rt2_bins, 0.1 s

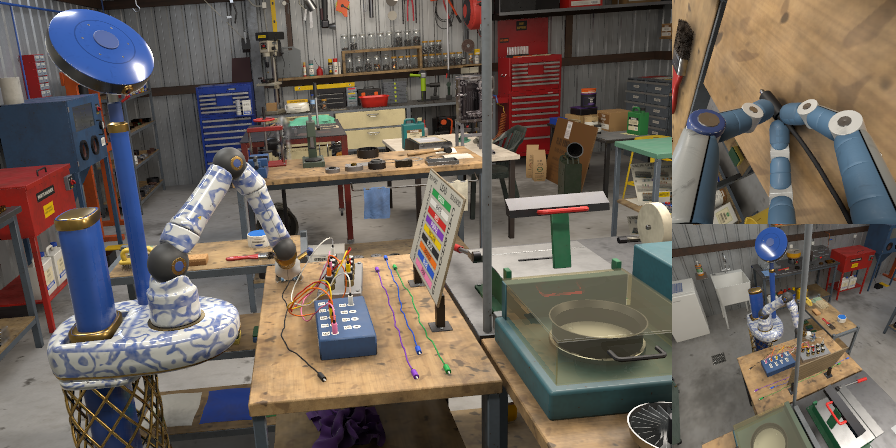R 370 407 912, 0 74 -67, 0 -67 -74, 8, tips 0 -19 147, 9 0 143, -8 0 142. Base. Camera 471 -1662 1685, 3 96 -27, 100 -6 -7

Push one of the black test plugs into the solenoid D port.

0 128 128 128 128 128 128 241 128 128 128 128 128 128 128 128 128 128 128 128
